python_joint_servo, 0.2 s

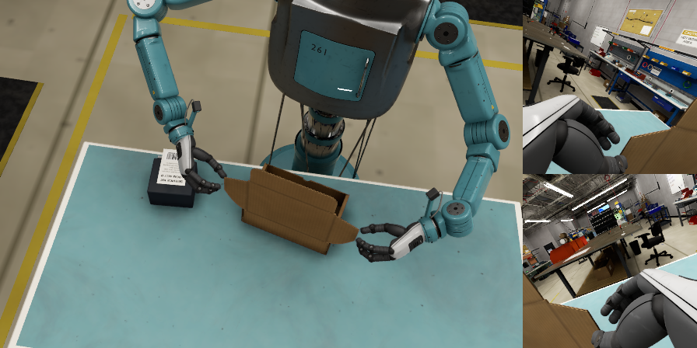R joints 78 60 -109 98 53 14 96, 516 -166 176, 4 92 -38, 100 -4 0, 22, tips 15 30 124, 21 66 125, 4 66 125. L joints 24 42 -18 85 107 -47 9, 529 219 177, -3 -93 -38, -100 3 0, 18, tips 15 -31 124, 21 -63 125, 4 -65 125. Torso joints 374. Base. Camera 1164 132 1365, -51 -15 -85, -36 93 5
right.servo_j([1.364, 1.046, -1.896, 1.704, 0.932, 0.247, 1.678])
right.gripper.move(0.022)
right.move_thumb(0.015, 0.030, 0.124)
right.move_index(0.021, 0.066, 0.125)
right.move_middle(0.004, 0.066, 0.125)
left.servo_j([0.426, 0.736, -0.313, 1.487, 1.862, -0.828, 0.159])
left.gripper.move(0.018)
left.move_thumb(0.015, -0.031, 0.124)
left.move_index(0.021, -0.063, 0.125)
left.move_middle(0.004, -0.065, 0.125)
torso.move(0.374)
base.move(0.000, 0.000, 0.000)

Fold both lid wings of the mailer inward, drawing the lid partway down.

right.servo_j([1.272, 1.013, -1.792, 1.703, 0.987, 0.197, 1.587])
right.gripper.move(0.014)
right.move_thumb(0.015, 0.032, 0.124)
right.move_index(0.021, 0.061, 0.125)
right.move_middle(0.004, 0.063, 0.124)
left.servo_j([0.422, 0.712, -0.339, 1.507, 1.826, -0.792, 0.181])
left.gripper.move(0.013)
left.move_thumb(0.016, -0.038, 0.122)
left.move_index(0.021, -0.059, 0.124)
left.move_middle(0.004, -0.063, 0.125)
